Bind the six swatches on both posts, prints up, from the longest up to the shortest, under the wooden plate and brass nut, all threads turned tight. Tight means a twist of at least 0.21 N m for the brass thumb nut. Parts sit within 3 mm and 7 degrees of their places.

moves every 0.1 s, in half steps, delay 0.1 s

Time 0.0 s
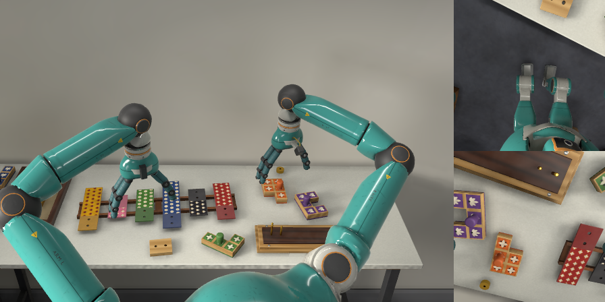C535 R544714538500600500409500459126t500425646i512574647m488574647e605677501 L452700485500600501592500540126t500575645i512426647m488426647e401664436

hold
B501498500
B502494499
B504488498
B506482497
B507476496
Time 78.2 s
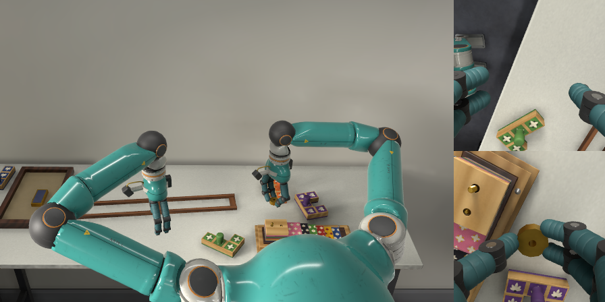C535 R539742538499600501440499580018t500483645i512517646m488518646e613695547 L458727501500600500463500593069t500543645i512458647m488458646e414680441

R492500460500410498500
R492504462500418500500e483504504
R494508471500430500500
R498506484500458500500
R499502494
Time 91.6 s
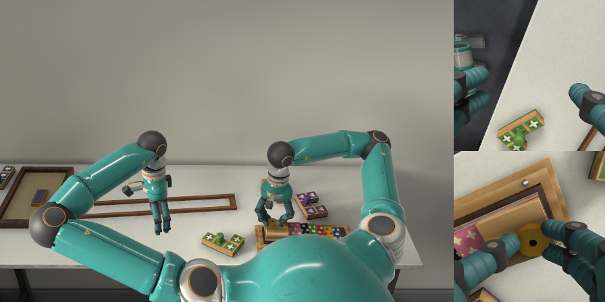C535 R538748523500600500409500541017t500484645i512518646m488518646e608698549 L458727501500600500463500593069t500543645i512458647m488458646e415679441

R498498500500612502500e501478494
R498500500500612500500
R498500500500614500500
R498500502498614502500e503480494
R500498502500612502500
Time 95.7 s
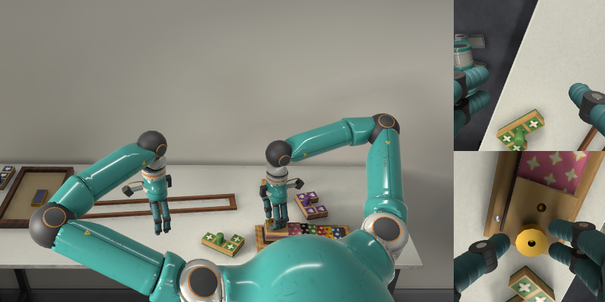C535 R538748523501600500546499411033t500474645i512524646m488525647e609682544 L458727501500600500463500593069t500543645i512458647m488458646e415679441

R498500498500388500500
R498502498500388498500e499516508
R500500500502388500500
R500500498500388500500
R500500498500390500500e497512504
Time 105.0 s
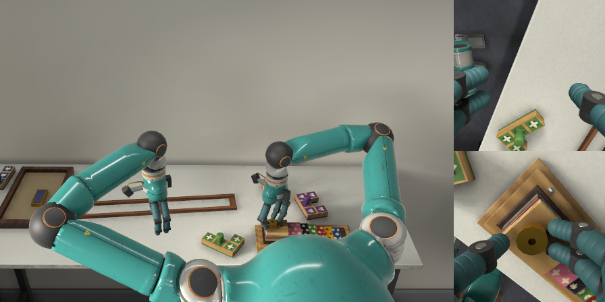C535 R537748522500600501555500583033t500474645i512524646m488524646e608691547 L458727501500600500463500593069t500543645i512458647m488458646e415680441

R502500500500388500500
R502500500500388500500
R502500500500390498500e497514504
R502500500500390498500
R502500500500388500500
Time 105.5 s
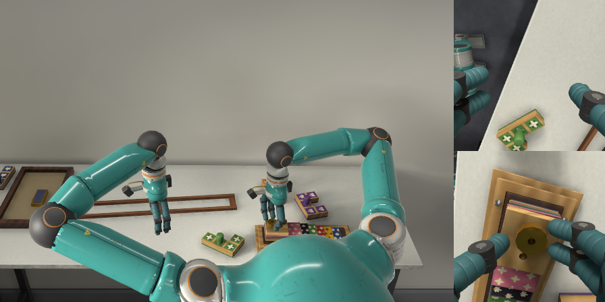C535 R538748522500600500456500590033t500474645i512524646m488524646e607695549 L458727501500600500463500593069t500543645i512458647m488458646e415679441

R502502502500388500500e501520504
R500502502500388500500
R500502502500388500500e497516506
R500502502500396498500
R500500502500436498500
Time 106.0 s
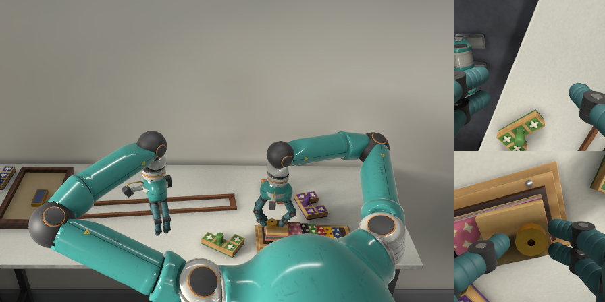C535 R538748523499600500400500508033t500474645i512524646m488524646e607701550 L458728501500600500463500593069t500543645i512458647m488458646e415679441

R500500500500476500500
hold
hold
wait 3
R500502500
hold
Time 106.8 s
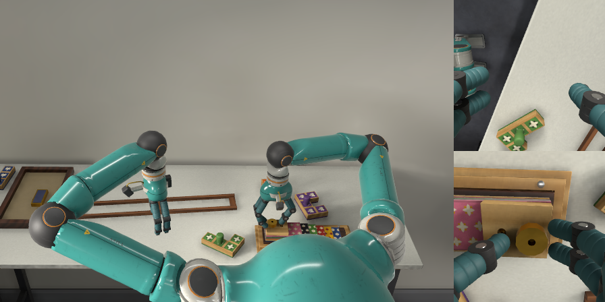C535 R538748523500600500401500489033t500474645i512524646m488524646e607702550 L458727501500600500463500593069t500543645i512458647m488458646e415679441

hold
hold
R500500500500502500500t500504500i500495500m500495500
R500500500500504500500
R500500500500506500500
R500500500500508500500t500504500i500495500m500495500
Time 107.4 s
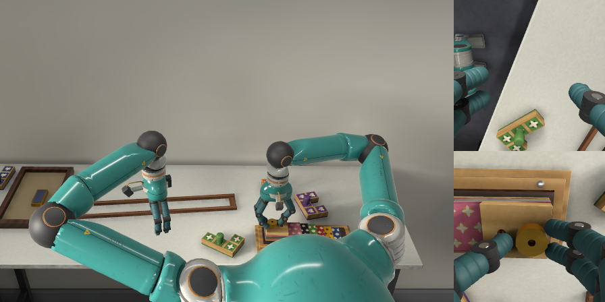C535 R538748523500600500400500491026t500477645i512520646m488520646e607702550 L458727501500600500463500593069t500543645i512458647m488458646e415679441

R500500500500510500500i500495500m500495500
R500500498500520500500t500504501i500501500m500495500e504490501
R500500498500556500500t500499500i500499499m500499499
R502500498500590500500t500511496i500491497m500491497
R500500498500606500500t500520491i500483494m500483493e507480497
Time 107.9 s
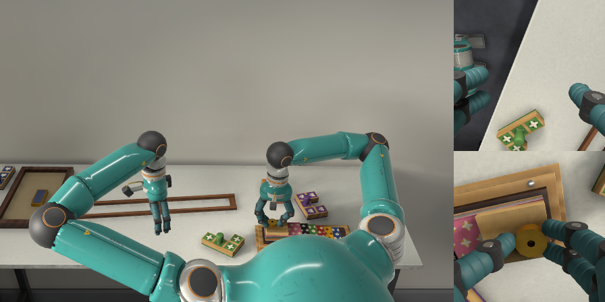C535 R538748523500600500403500522022t500480646i512518646m488519647e607700550 L458727501500600500463500593069t500543645i512458647m488458646e415679441

R500500498500610500500t500521491i500483494m500482493
R498498500500610502500t500521491m500481493
R498498500500610502500t500521490i500483493m500481492
R498498500500612500500e499480496
R498498500500610500500t500522489i500483493m500480492
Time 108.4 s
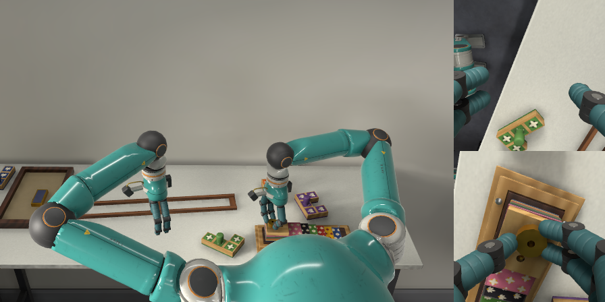C535 R538748522500600500468500595018t500482645i512516646m488517646e608697549 L458727501500600500463500593069t500543645i512458647m488458646e415679441

R498498500500610502500t500523489i500482493
R498498500500610502500e503478494
R498498500500610500500t500524488m500479491
R498498500500610500500i500481492
R498500502500612502500t500525488i500480492m500478491
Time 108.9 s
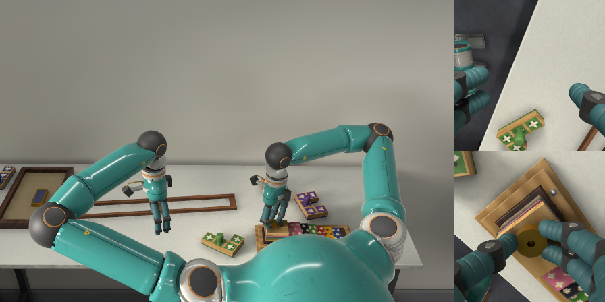C535 R537749522500600501564499577017t500482645i512516646m488517646e607691548 L458727501500600500463500593069t500543645i512458647m488458646e415679441

R500498502500612502500t500525487m500478490e501484494
R500498502500610502500t500526487i500480491m500477490
R500498502500610500500e499476492
R500498502498610500500t500527486i500479491m500476490
R500498502500610502500m500476489
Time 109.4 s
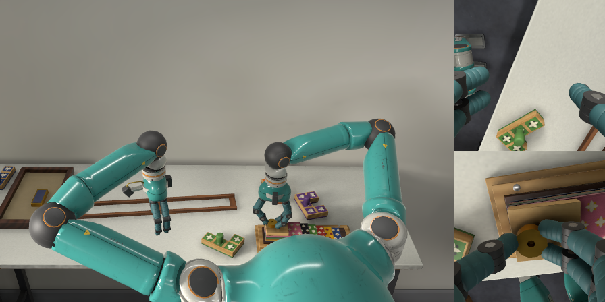C535 R537749523501600500599499484017t500482645i512516646m488517646e608687546 L458727501500600500463500593069t500543645i512458647m488458646e415679441

R500498502500610502500t500528485i500478490
R500498502500610502500m500475489e501482492
R500498502500610500500
R500498500500610500500
R500498500500610502500e503478490
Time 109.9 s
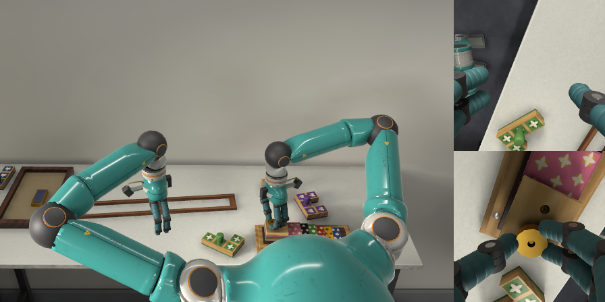C535 R537749523501600500538499407017t500482644i512516646m488517646e608683545 L458727501500600500463500593069t500543645i512458647m488458646e415679441

R502498500500610502500
R502498500500612500500
R500498500500612500500
R500498500500610500500e500478490
R500498500500602500500
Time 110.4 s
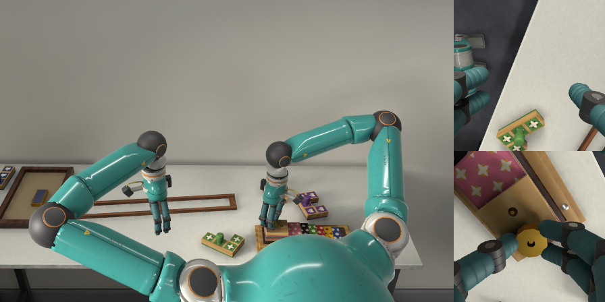C535 R538749523500600499440499420017t500482644i512516646m488517646e609679543 L458727501500600500463500593069t500543645i512458647m488458646e415679441

R500498500500564500500
R500498500500524500500
hold
hold
hold
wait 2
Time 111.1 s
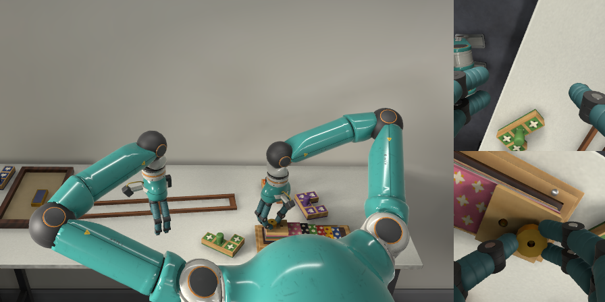C535 R538749523500600499414499449017t500482644i512516646m488517646e609676542 L458727501500600500463500593069t500543645i512458647m488458646e415679441

hold
R500496502
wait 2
R500498500
Rt500515494i500488496m500487495
R500498500502498500500t500501500i500499500m500499500
R500498500502496500500t500499500i500501500m500501500
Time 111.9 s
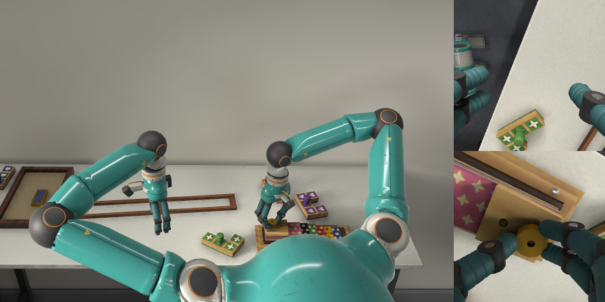C535 R538749523500600499414499449018t500482645i512516646m488517646e609676542 L458727501500600500463500593069t500543645i512458647m488458646e415679441

R500498500500496500500t500498500i500502500m500503500
R500498502500470500500t500497499i500503499m500503499
R500498502500428498500t500495500i500506500m500506500
R500500500500400498500i500506500m500505500e497512506
R498500500500392500500i500505500
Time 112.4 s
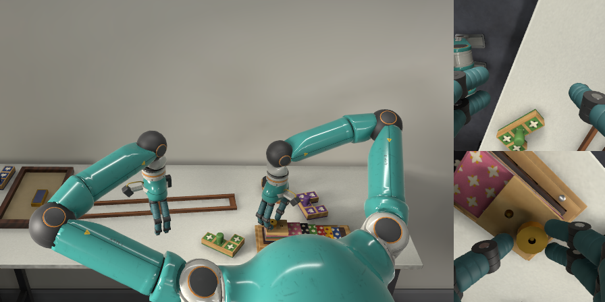C535 R538748523500600500438500421029t500477645i512522646m488522647e609677542 L458727501500600500463500593069t500543645i512458647m488458646e415679441

R498498500500390500500i500502500
R498500500500388498500
R498502500500388498500e495514507
R498500500500388500500
R500500500500390500500
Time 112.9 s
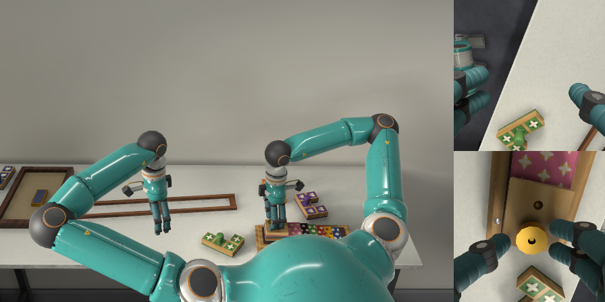C535 R537748523501600499536499407033t500475645i512525646m488525647e608682544 L458727501500600500463500593069t500543645i512458647m488458646e415680441

R500500498502390500500e497514506
R498500498502390500500
R498500498500388500500
R500502498500388498500e497516506
R500500498500390498500
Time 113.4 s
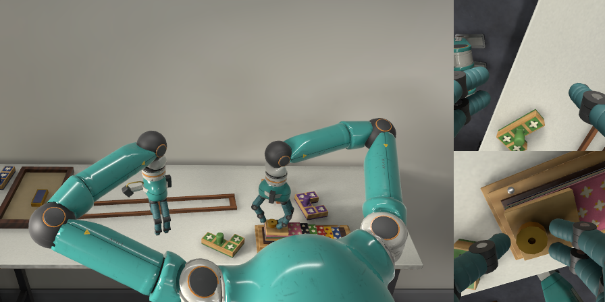C535 R537748523500600500599500483033t500475645i512525646m488525647e608686546 L458727501500600500463500593069t500543645i512458647m488458646e415679441

R498500498500390500500
R500500498500388500500e497514504
R502500498500388500500
R502500498500390500500
R502502498500390500500
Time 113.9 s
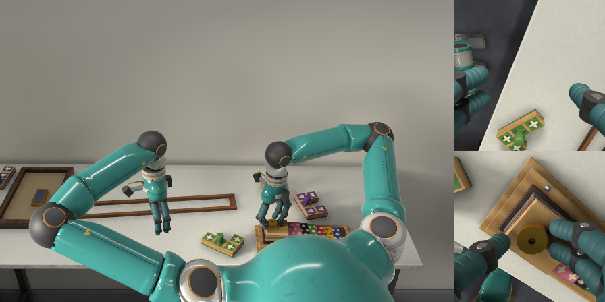C535 R537748522500600500565500576033t500475645i512525646m488525647e608691547 L458727501500600500463500593069t500543645i512458647m488458646e415679441

R502500500500388500500e501516504
R502500500502388500500
R502500500502390500500
R502500500500390498500e499516504
R502500502500390498500
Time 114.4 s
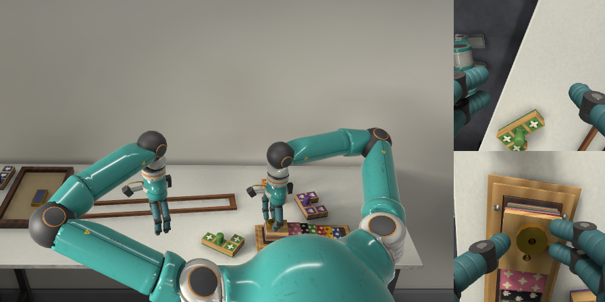C535 R538748522499600500467499595033t500475645i512525646m488525647e608696549 L458727501500600500463500593069t500543645i512458647m488458646e415679441

R500500500500388500500e502510502
R500502500500388500500
R502502502500414498500
R502502502500458498500
R500500500
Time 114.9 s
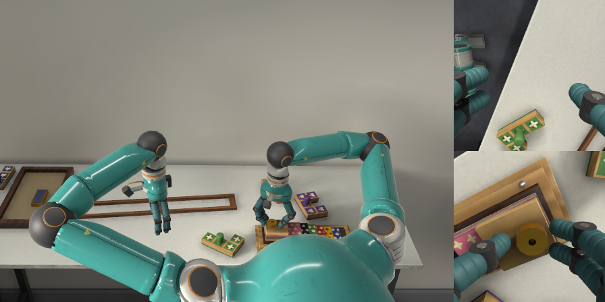C535 R538748523500600500406500533033t500475645i512525646m488525647e607700549 L458727501500600500463500593069t500543645i512458647m488458646e415679441

hold
hold
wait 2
R500502500
hold
hold
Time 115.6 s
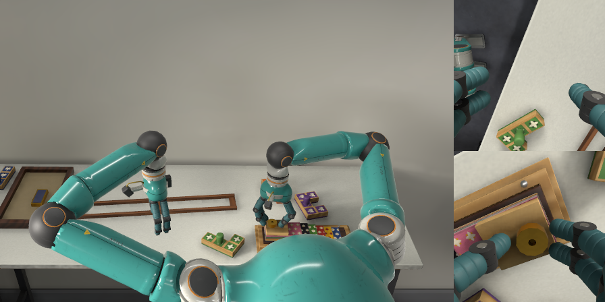C535 R538748523500600500405500532033t500475645i512525646m488525647e607700550 L458727501500600500463500593069t500543645i512458647m488458646e415679441

hold
Rt500504500i500495500m500495500
hold
Rt500504500i500495500m500495500
Rt500504500i500495500m500495500
Rt500504500i500495500m500495500
Rt500504501i500499500m500499500
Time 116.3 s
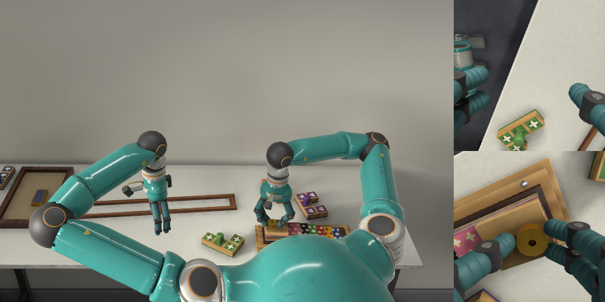C535 R538748523500600500405500532023t500480645i512520647m488520647e607700550 L458727501500600500463500593069t500543645i512458647m488458646e415679441

R500500500t500504499i500496499m500495499
Rt500516493i500487495m500486495
Rt500526486i500478491m500477490
Rt500528484i500476489m500475488
R500498500500508502500t500529484i500476489
R500498500500522502500m500475489
R498498500500548500500i500476490
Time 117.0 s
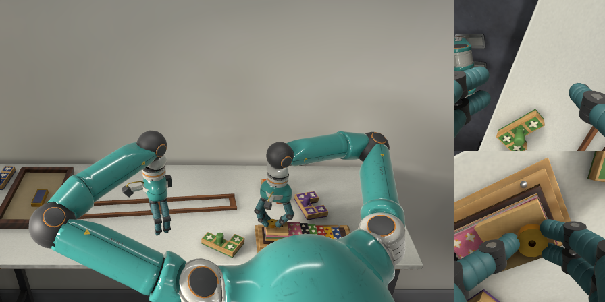C535 R538749523500600500406500534017t500483644i512517646m488517646e607700550 L458727501500600500463500593069t500543645i512458647m488458646e415679441

R498498500500578500500e500486498
R498498500500598500500
R498498500500604500500e499480496
R498500500500606500500
R498498500500606500500
